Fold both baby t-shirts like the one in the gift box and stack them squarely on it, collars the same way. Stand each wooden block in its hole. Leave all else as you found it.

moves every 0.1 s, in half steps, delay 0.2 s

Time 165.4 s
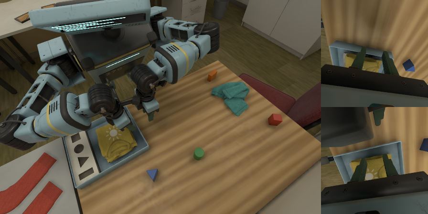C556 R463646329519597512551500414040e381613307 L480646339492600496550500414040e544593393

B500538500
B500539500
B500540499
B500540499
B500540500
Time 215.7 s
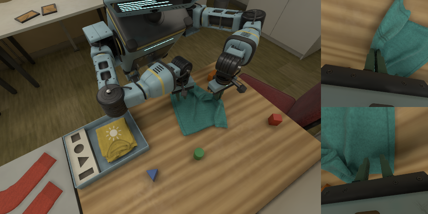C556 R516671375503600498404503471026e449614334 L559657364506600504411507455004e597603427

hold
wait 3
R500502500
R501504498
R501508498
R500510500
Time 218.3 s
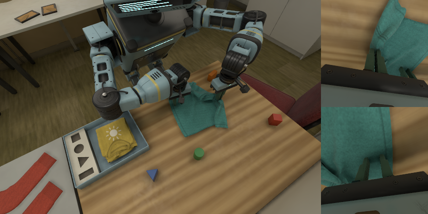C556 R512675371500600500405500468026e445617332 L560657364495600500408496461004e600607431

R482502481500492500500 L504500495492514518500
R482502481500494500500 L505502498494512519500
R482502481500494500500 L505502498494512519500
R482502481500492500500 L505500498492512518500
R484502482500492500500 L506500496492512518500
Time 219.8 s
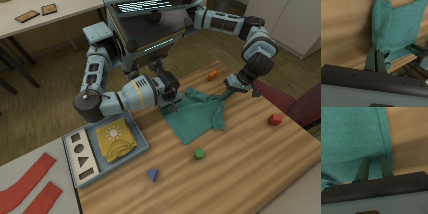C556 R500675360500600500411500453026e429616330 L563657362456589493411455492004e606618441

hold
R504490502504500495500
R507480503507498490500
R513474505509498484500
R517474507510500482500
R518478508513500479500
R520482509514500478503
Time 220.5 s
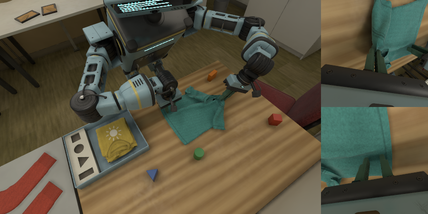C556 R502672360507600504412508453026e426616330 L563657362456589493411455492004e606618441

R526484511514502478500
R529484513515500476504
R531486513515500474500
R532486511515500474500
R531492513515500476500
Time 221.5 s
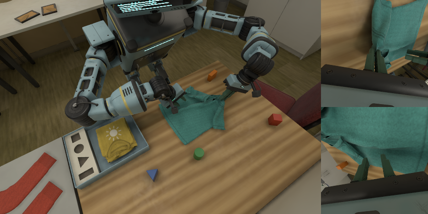C556 R518665367548582529427557462031e417627331 L563657362456589493411455491004e606618441

R532506516510500482500e505526504
R531506515509500484500
R529506514508500486500
R523506512507502490500
R513504505503502493500
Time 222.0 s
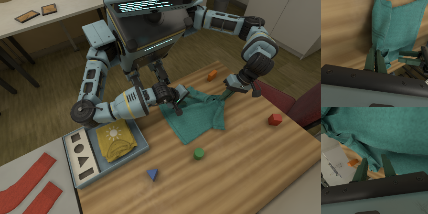C556 R526666371560571537436570468034e418633332 L563657362456589493411455491004e606618441

hold
R498500499500500500500
hold
R500500500
R506502502
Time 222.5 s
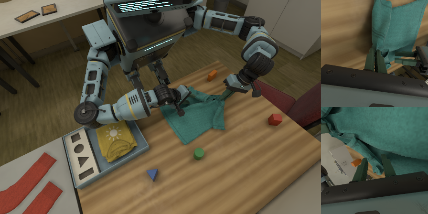C556 R529667372564567538440574470034e419636332 L563657362456589493411455491004e606618441

R511504505
R515506506
R517506505
R517504507
R518504510
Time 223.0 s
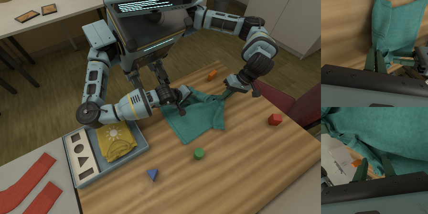C556 R531667373563567538440574470034e421636332 L563657362456589493411455491004e606618441

R520502509
R522500509
R521500511
R521500513
R518500510500500500497e520494500
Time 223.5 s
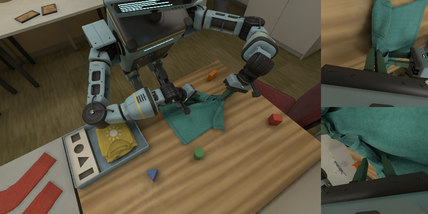C556 R536668376563567538440574470034e427637333 L563657362456589493411455491004e606618441

R512500507500500500496
R507500505500500500510
R502500501500500500503
hold
R501500498500500500490
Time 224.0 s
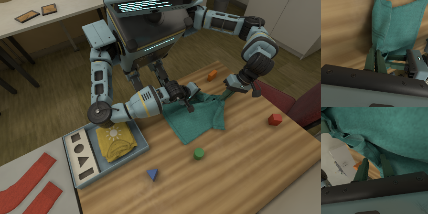C556 R540668378563567538440574470035e432637333 L563657362456589493411455491004e606618441

hold
hold
R501500503500500500494
hold
hold
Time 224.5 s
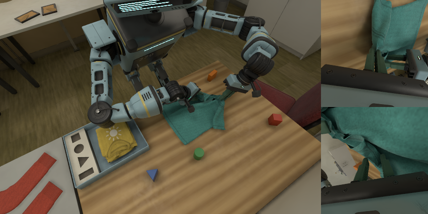C556 R541668378563567538440574470030e432637333 L563657362456589493411455491004e606618441

hold
R500498500500500500490
R500498500500500500490
hold
hold
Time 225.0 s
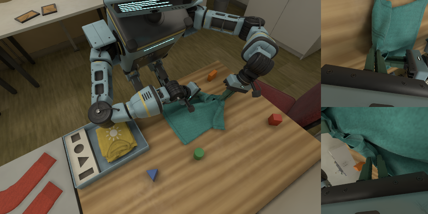C556 R541668378563567538440574470014e432637333 L563657362456589493411455491004e606618441

R502500501500500500494
hold
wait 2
R500500500500500500495
hold
hold
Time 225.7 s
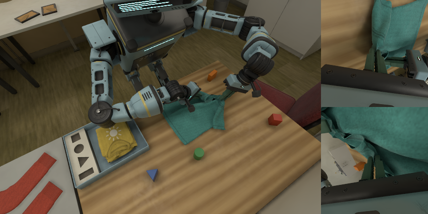C556 R541668378563567538440574470006e433637333 L563657362456589493411455491004e606618441

hold
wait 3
R500492500497500501500 L498498499500498500500
R501486503496502505500 L499498497501496498500
R502480505494502508500 L499496497500494496500
R501478507492500509500 L499496497500492496500
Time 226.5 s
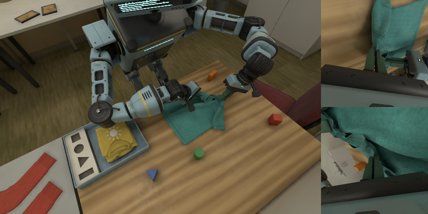C556 R541667378563568537439573469002e433636333 L563657362456589492411455491004e606618441

R503476508491500511500 L499494497500490496500
R505476509490502513500 L500494496501490494500
R505476509490502513500 L500494496501492494500
R503476508490502513500 L497494497502492496500
R505476509487502514500 L497492497502490496500
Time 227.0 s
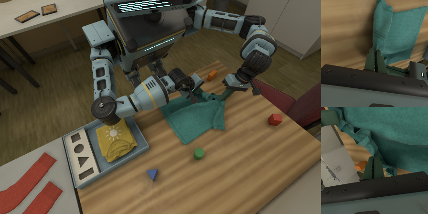C556 R542661380556577531431564465002e440628332 L563656361461592489410460483004e606616440

R507476509487500516500 L498492495501490494500
R508476512486500518500 L498490495501490494500
R508476512486502518500 L498490495502488496500
R509476515483502519500e549446519 L496488494502488496500
R509476515483502519500e551446524 L496490494501490494500
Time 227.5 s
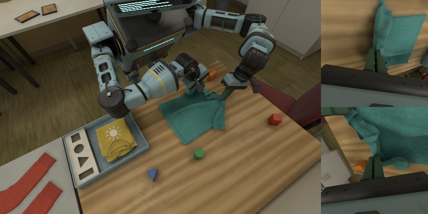C556 R543655383544588520423548458002e450618334 L562653360467593487410464474004e606614439

R510476513485502520500e549452527 L496490494501490494500
R511478511486502518500e548454531 L496488494502490496500
R509482510487502516500e542466529 L498490495501490498500
R507486509487500514500e535474526 L497494497501492498500
R504492506e518486514 L498496499501496498500
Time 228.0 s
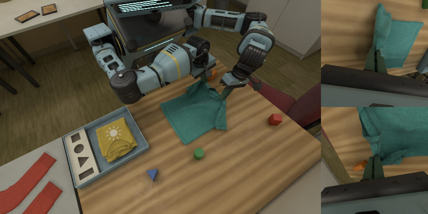C556 R546648386528596506415528454002e464604341 L561650358472595485412468465004e605611438

Re505494504
hold
hold
hold
hold
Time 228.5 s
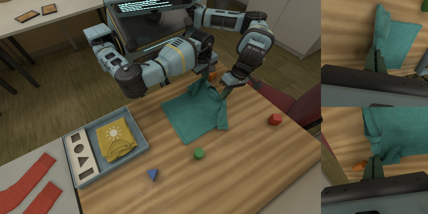C556 R546647387524597502414522453002e469601345 L561650358473595484413469462004e604610437

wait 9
R507508505501504503500 L506508502498496504500
R511518509503506503500 L511516505499494508500
R517526512503506503500 L517520507498492510500
R519528512503508503500 L517522505497492512500
R520530515505508504500 L517526507495492513500
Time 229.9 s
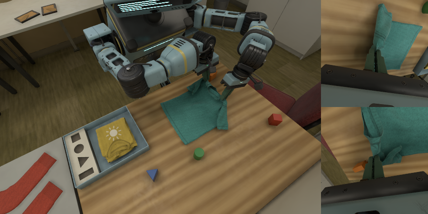C556 R548649388522597502413521456002e470602345 L563652359470594483415465460004e606611439

R520532515506508502500 L518528508495492513500
R519532512506510502500 L518526508497492512500
R515530511503508503500 L515524506497492512500
R513528510503508503500 L513524505498492510500e508514521
R513526510504508502500e513510510 L513524505498494510500e508514523
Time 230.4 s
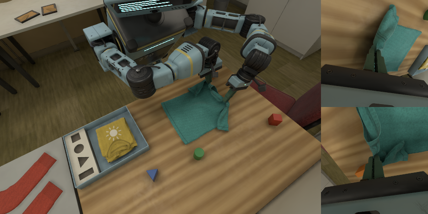C556 R553658392519598505409520464002e476607349 L567659361461589477423455455004e609618447

R512528507506508502500 L513522505498494510500e507514520
R512528507506508502500 L513524505498494510500
R511528509504508502500 L513526505499494508500
R511526509504508502500 L511522505499494508500
R508526506504508502500 L508522506499496508500
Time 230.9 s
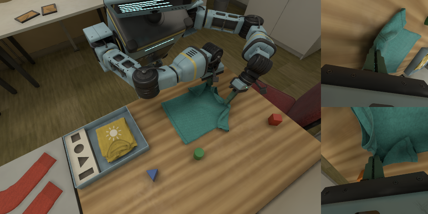C556 R557666395517598508406519472002e480611351 L571665362454585473430447452004e611622452

R508524506504506502500 L509520504499496508500
R507520505504506502500 L507518503499496506500
R505516504 L506514502
R502508501502502501500 L504508502499500502500
R500504500 L502502501
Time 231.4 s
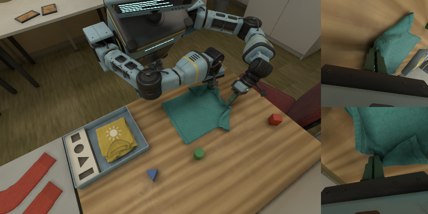C556 R559672396516598510404518478002e482616353 L573671363450581470436442450004e612627456

hold
hold
R500500500
L500500500501500498504
L500500500502500494500
L502502501504502491508
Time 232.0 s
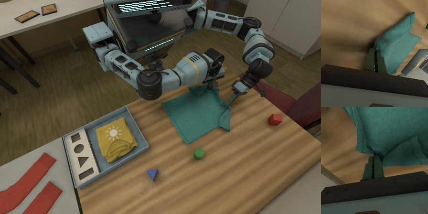C556 R559673396516598510404518479002e482616354 L573671364449581470436441450004e612627456

L504502502506504485500
L506504502508506482504
L506504501508506482500
L508504501509506480500
L510504502510508476500e493474475
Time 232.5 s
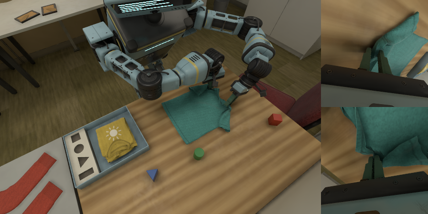C556 R559673396516598510404518479002e482616354 L574672364458587475429451449018e611625454

L512502503511510474500
L516502504514510473500
L517504507514510471500
L517504505513508475500
L517502505509508478500
